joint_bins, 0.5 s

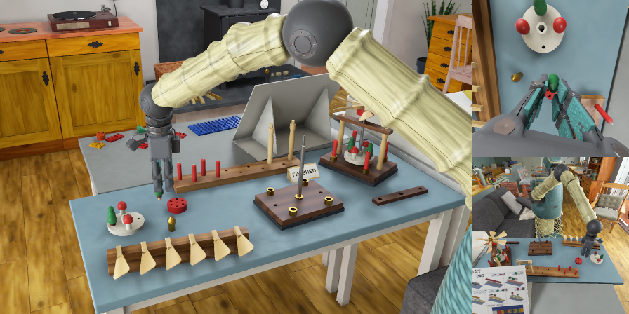R joints 128 -11 -7 71 15 -58 -47, 919 -146 96, 0 -1 -100, 69 -72 0, 18. Torso joints 476. Base. Camera 126 570 705, 55 -71 -45, -79 -62 1

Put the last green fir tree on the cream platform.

119 124 144 113 115 127 97 0 128 128 128 128
